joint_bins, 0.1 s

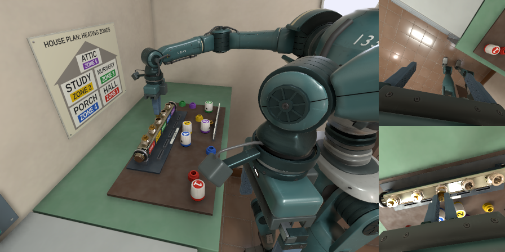R joints 84 39 -91 69 -93 84 -134, 568 -279 137, 0 0 -100, -27 -96 0, 12. L joints -32 130 28 123 -67 64 -132, 370 270 236, 0 0 -100, 0 -100 0, 110. Torso joints 490. Base. Camera 488 437 520, -6 -84 -54, -100 7 0

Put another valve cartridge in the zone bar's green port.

127 128 128 128 128 127 128 1 128 128 128 128 128 128 128 255 128 128 128 128
